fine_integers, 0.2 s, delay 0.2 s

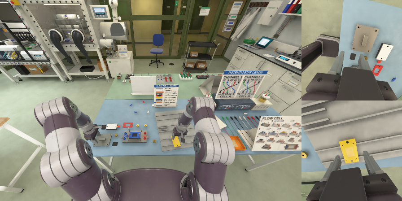R 417 -231 71, 1 0 -100, 11 -99 0, 68. L 372 388 154, 0 1 -100, 100 0 0, 44. Base. Camera 26 -5 868, 72 -1 -69, -1 -100 0
41684,-23129,7088,-31324,-1677,-107,6836,37197,38812,15432,-22170,-22218,-151,4430,0,0,0

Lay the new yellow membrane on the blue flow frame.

41665,-22755,7200,-31363,-1689,-108,6836,37162,39218,15269,-22177,-22252,-106,4430,0,0,0
